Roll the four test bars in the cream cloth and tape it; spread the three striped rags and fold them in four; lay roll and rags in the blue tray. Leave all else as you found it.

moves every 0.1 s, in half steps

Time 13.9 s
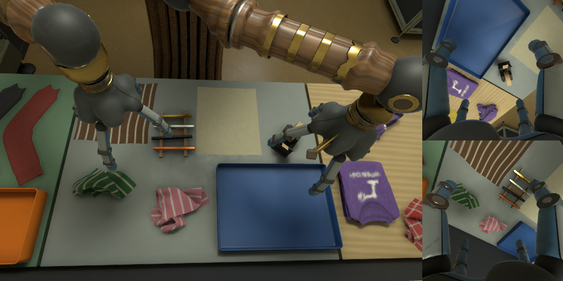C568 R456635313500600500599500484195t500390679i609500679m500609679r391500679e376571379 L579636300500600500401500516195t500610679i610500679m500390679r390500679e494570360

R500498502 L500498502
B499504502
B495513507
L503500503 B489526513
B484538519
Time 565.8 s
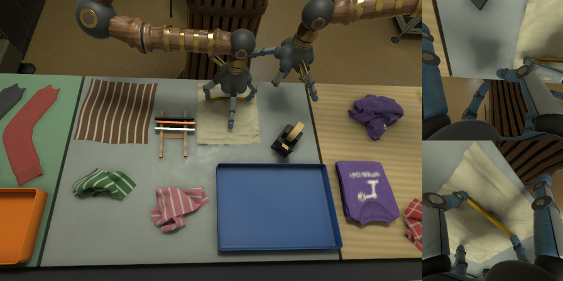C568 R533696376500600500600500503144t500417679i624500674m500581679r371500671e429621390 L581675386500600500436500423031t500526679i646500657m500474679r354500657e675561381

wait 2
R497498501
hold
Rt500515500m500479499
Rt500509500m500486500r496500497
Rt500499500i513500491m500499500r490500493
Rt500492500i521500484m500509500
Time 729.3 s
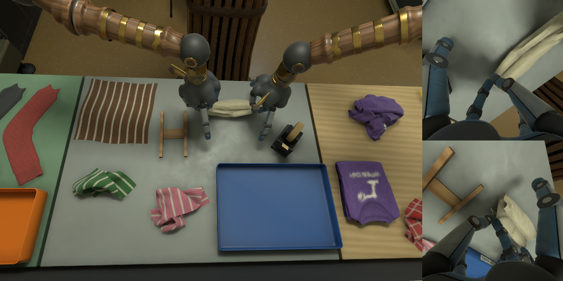C568 R506683355511599500598489518000t500493680i616500677m501509680r384500677e401592384 L558685357486599500401486492000t500507682i616500677m500489680r384500677e646546355

hold
hold
hold
hold
hold
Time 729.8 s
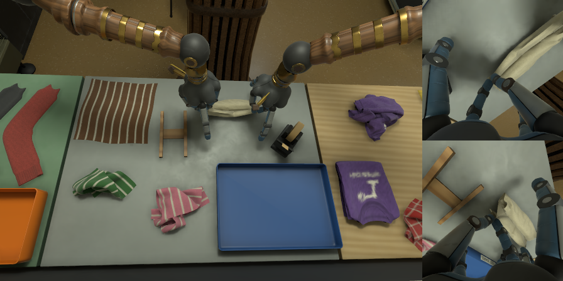C568 R506683356511599500598489518000t500493680i616500677m501509680r384500677e400592384 L558685357486599500401486492000t500507682i616500677m500489680r384500677e646546355

hold
hold
hold
hold
hold
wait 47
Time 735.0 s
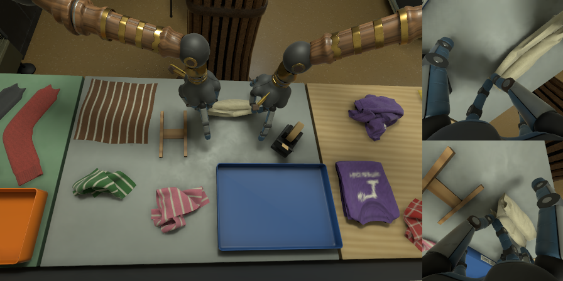C568 R506683355511599500598489518000t500493680i616500677m501509680r384500677e400592384 L558685357486599500401486492000t500507682i616500677m500489680r384500677e646546355

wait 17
R500498506 L501498507
R500498511 L502496512
R500500515 L500496515
R499500519 L501496518
R498498521 L500498520
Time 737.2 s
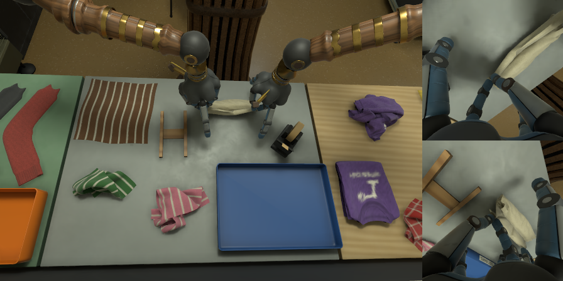C568 R506683358511599500598489518000t500493680i616500677m501509680r384500677e400592385 L559685360486599500401486492000t500507682i616500677m500489680r384500677e647547356

R500498520 L500498520
R500500520 L502500520
R499504519e498498499 L502502520
R498506521 L500504522
R500506522 L500506522
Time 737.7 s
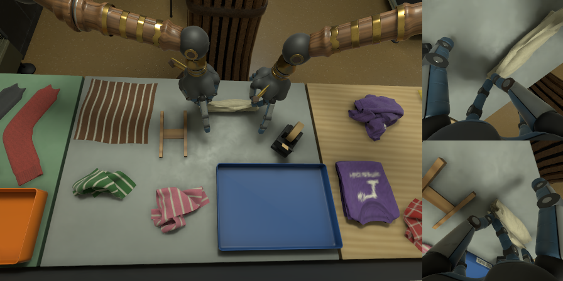C568 R506684363511599499598489518000t500493680i616500677m501509680r384500677e399593386 L559685364486599500401486492000t500507682i616500677m500489680r384500677e648549357

R500508522 L500508520
R500510520 L502508520
R499510519 L502508520
R499510517 L500510520
R499512517 L499512517
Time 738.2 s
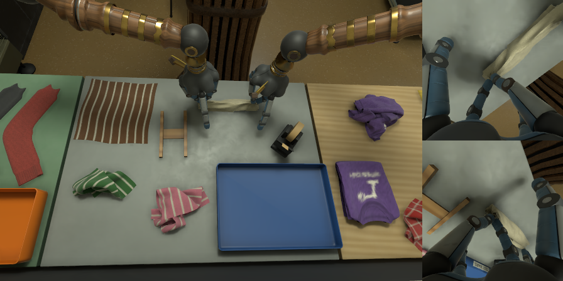C568 R506687367511599500598489518000t500493680i616500677m502509679r384500677e398594388 L559688369486599500401486492000t500507682i616500677m500489680r384500677e649553358

R499512517 L499512517
R500510515 L502512516
R501510513 L500510515e500518504
R500508511 L500508511e500516504
R499506508 L501506509
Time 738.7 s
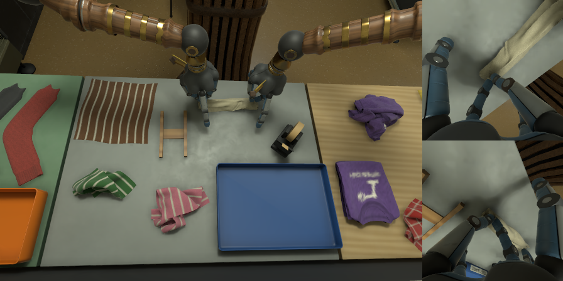C568 R506690371511599500598489518000t500493680i616500677m502509679r384500677e398596390 L559691373486599500401486492000t500507682i616500677m500489680r384500677e649558359

L502504505
L500502504
hold
R501500503
hold
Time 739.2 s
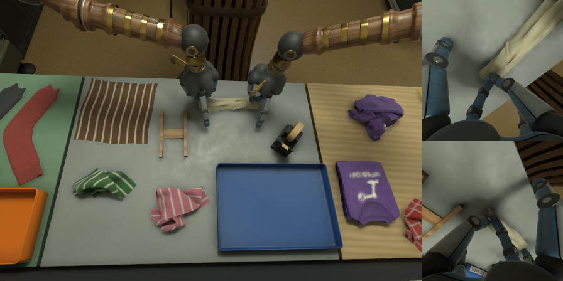C568 R506691372511599500598489518000t500493680i616500677m502508679r384500677e398597390 L559692374486599500401486492000t500507682i616500677m500489680r384500677e650559359

hold
hold
hold
Rm497465473
Rt500526482
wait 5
R500502504 L500502504
R501506509 L501506507
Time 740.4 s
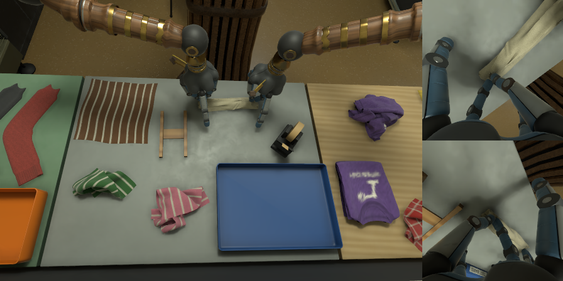C568 R506691372511599500598489518000t500494679i616500677m503509679r384500677e398597390 L559692374486599500401486492000t500507682i616500677m500489680r384500677e650559359

R501506509 L501506509
R499506508 L501506509
R500504506
hold
hold
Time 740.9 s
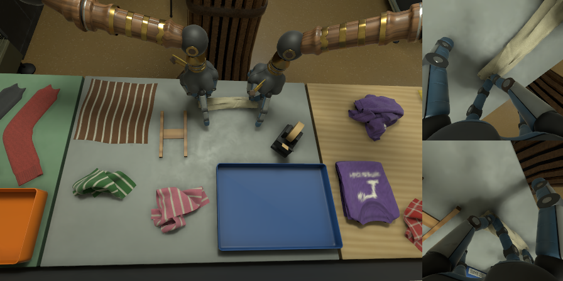C568 R506693373511599500598489518000t500494679i616500677m503509679r384500677e398597391 L559693375486599500401486492000t500507682i616500677m500489680r384500677e650560360

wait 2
Rt500523484i502500499m497468476r498500499 Lt500473482i502500499m500535474r498500499
Rt500508492i513500493m497484487r487500493 L501500503t500490491i513500493m500518486r487500493
Rt500487500i517500491m497506497r479500487 Lt500510496i517500491m500495496r476500485
Rt500483501i521500487m497515500r475500483 Lt500519498i521500487m500484499r478500486
Rt500482501i517500488m497518502r481500487 Lt500520499i516500489m500481501r485500489
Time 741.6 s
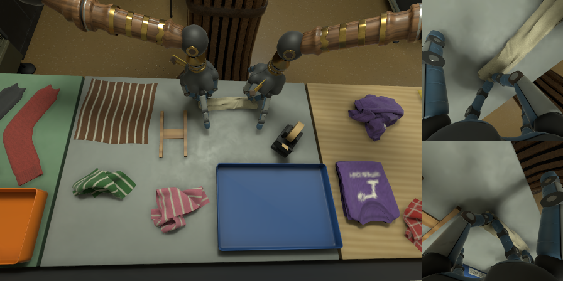C568 R506693373511599500598489518009t500484679i632500668m501513676r365500666e398597391 L559693375486599500401486492010t500516678i633500668m500486676r364500665e650560360

Rt500490500i513500489m499513503r489500492 Li512500490m500486503r491500493
Rt500497500i508500493m500505501 Lt500504500i508500493m500495501r494500495
Lt500499501
R499498502t500501500 Lm500501500
R497498501 L502498501t500499500
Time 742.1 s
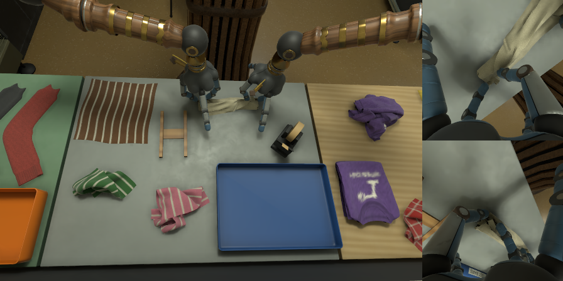C568 R506693373511599500598489518031t500474679i646500658m500525679r354500658e398597391 L559693375486599500401486492035t500527679i645500658m500473679r355500658e650560360

R497498501 L504498502
R497498501 L503496503
R497496503 L503496503
R497494503 L504496502
R495494502 L506494502
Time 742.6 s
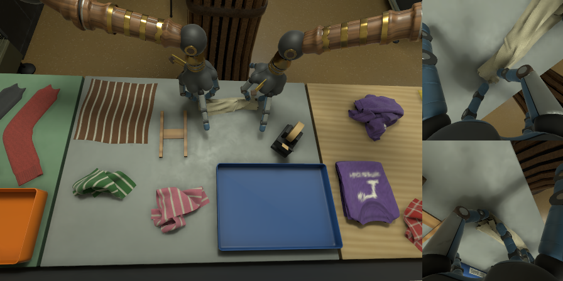C568 R505692373511599500598489518030t500475679i646500657m500525679r354500658e398597391 L560693375486599500401486492034t500527679i646500658m500473679r354500658e650560360

R495494502 L505492504
R497492503 L505492504
R497488503 L506490502
R497484503 L506484502
R499474502 L504472500501496498500
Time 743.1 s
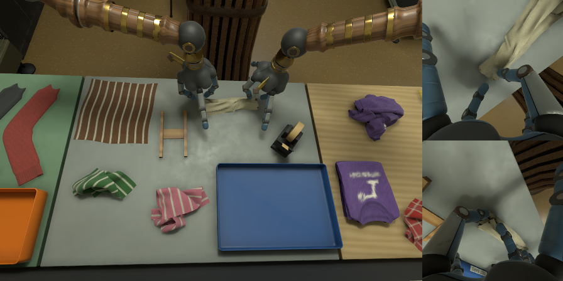C568 R503689373511599499598489518030t500475679i646500657m500525679r354500658e396595391 L561690375486599500401486492034t500527679i646500658m500473679r354500658e652557360

R501462503 L503460497501492498500
R503450503 L502448494500490500500e514460502
R505442504 L503438493500492500500e517456505
R505440504 L503434493502494501500e512446503
R504444502 L504440491502494501500
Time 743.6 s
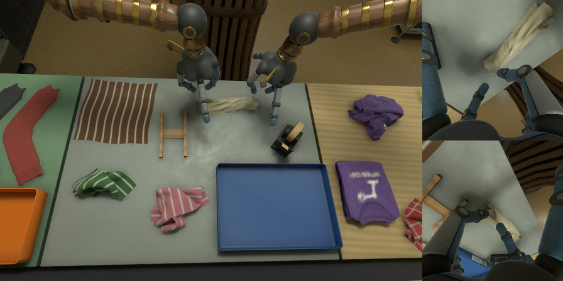C568 R504677374511599499598489518030t500475679i646500657m500525679r354500658e395590389 L562677374486599499402487485034t500527679i646500658m500473679r354500658e655546361

R504454502 L503450493500494500500
R502468501 L500464496
R501484503
R501496503 L499496502
hold
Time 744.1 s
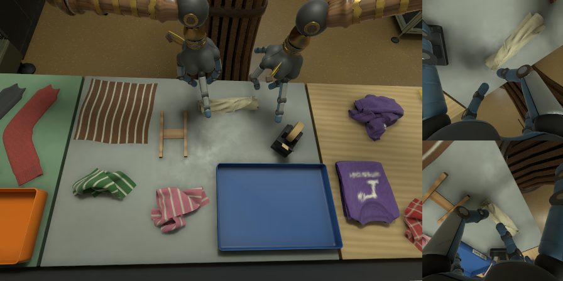C568 R505669374511599500598489518030t500475679i646500657m500525679r354500658e394588387 L562668372486599499403486482034t500527679i646500658m500473679r354500657e656539361

L501500503
R497498503 L496500500501500498500
R488498504501500498500 L484500496
R477498503 L472502490500502496500
R468498504500500496500 L464506487500504494500
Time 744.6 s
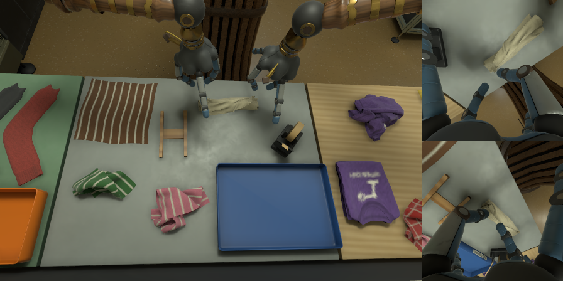C568 R502668374512599500598488518030t500475679i646500657m500525679r354500658e392586389 L559668371488599500402488483034t500527679i646500658m500473679r354500657e652539358

R463496506500500496500 L457506484500504494500
R461496505500500494500 L452508485499504493500
R464496504500500494500 L452510485499504493500
R465496505500500496500 L454512485498504495500
R470496505500500496500 L456514486500504496500
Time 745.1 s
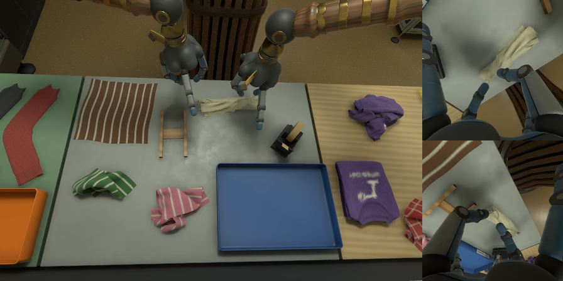C568 R492668375517599500597484518030t500475679i646500657m500525679r354500658e381581400 L547671366494600500401494486034t500527679i646500658m500473679r354500657e635542350

R472496506500500496500 L459518489500504496500
R472496506500500496500 L461526490500502496500
R472496506500500494500 L459534489499502497500
R474496504500500494500 L459538489499504497500
R474494505500500496500 L463538491499504497500
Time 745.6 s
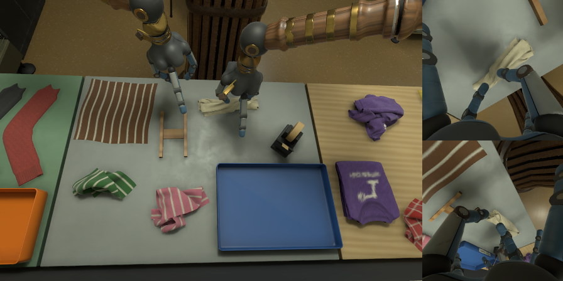C568 R484667376522598500596478518030t500475679i646500657m500525679r354500658e374575411 L535679362498600501401498489034t500527679i646500658m500473679r354500657e620549345

R479496504500500496500 L468536493499502497500
R485496505 L476528494499500497500
R492498503501500498500 L486518498
L494508500
R501498503
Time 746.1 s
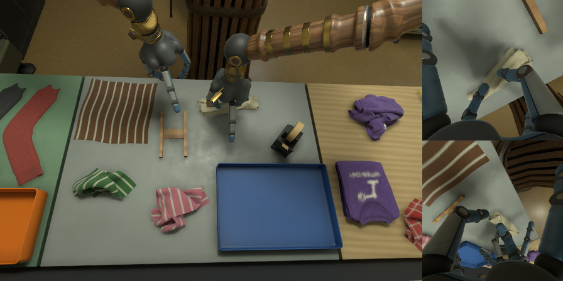C568 R480666376525597500595476518030t500475679i646500657m500525679r354500658e371572416 L529686361501600500401501490034t500527679i646500658m500473679r354500657e612555344

hold
hold
L499508502498498499500
L497518503498494499500
L496524505500490500500
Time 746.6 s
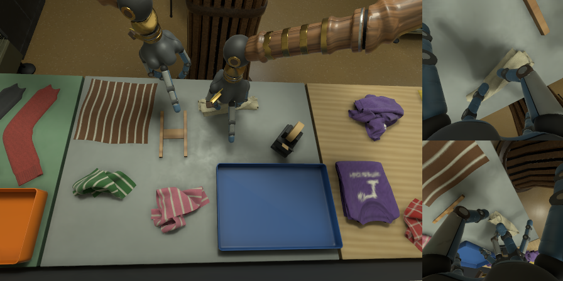C568 R480666376524597500595476518030t500475679i646500657m500525679r354500658e371572416 L529687361501600500401501489034t500527679i646500658m500473679r354500657e611557344

L495526502500488500500
L495524502499488502500
L497520503499490502500
L498516504
L501512503500498500500
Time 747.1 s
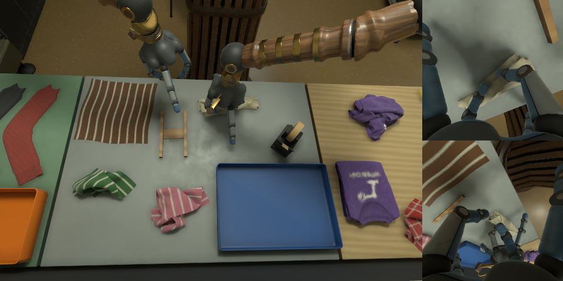C568 R480666376524597500595476518030t500475679i646500657m500525679r354500658e371572416 L527695361500600500402501479034t500527679i646500658m500473679r354500657e610563345

L502510501
L501508503
L503508503
L503506503
L501504503
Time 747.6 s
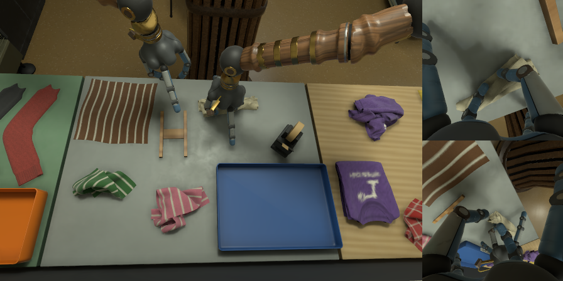C568 R480666376524597500595476518030t500475679i646500657m500525679r354500658e371572416 L527697361501600500402501479033t500527679i646500658m500474679r354500657e609565346

L501502503
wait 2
L503502497
L505502493m500499501
L506502492t500501501
L506502492
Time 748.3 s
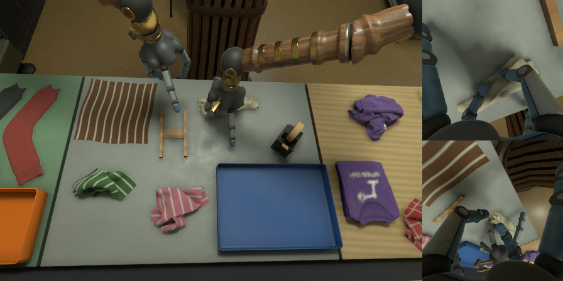C568 R480666376524597500595476518030t500475679i646500657m500525679r354500658e371572416 L527697360500600500402500479032t500526678i646500658m500474679r354500657e610565346

L505502489t500502501
L504502491
L504502495
Lm501498501
Lt500502501
L502502501
